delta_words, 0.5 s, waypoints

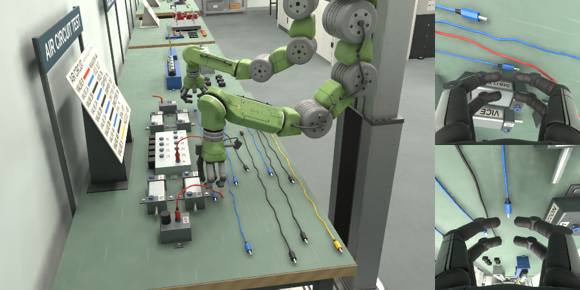R -129 661 1837, -3 93 37, -100 0 -10, 20, tips 18 -18 130, 18 18 131, -18 17 131, -18 -18 131. L -46 657 1084, -9 100 -3, 32 0 -95, 19, tips 18 17 131, 18 -17 130, -18 -17 131, -18 18 131. Base. Camera 709, -2 44 90, 100 4 0

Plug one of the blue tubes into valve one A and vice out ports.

R right 0 open 1t500500500i500500500m500500500r500501500 L right 9 down 31 away 2 close 14t500493500i500507499m500507499r500492499 B500500500
